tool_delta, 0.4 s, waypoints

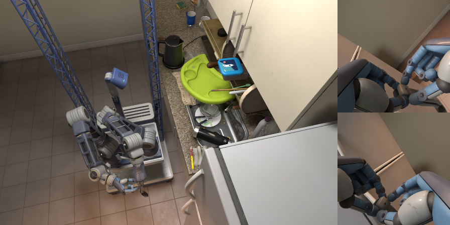R -173 1154 331, 98 5 21, 21 -13 -97, 11, tips 13 23 104, 13 56 105, 6 36 61, -9 34 55. L -155 1143 335, 5 98 -20, -27 20 94, 5, tips 11 -27 104, 13 -51 105, 5 -38 53, -8 -36 47. Camera 2238, -1 84 55, 100 1 0

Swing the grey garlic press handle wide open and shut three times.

R493500499500500500499t500501500i500500500m500500502r500500501 L500500499500500500495t505486495i502513495m500500499r500500500
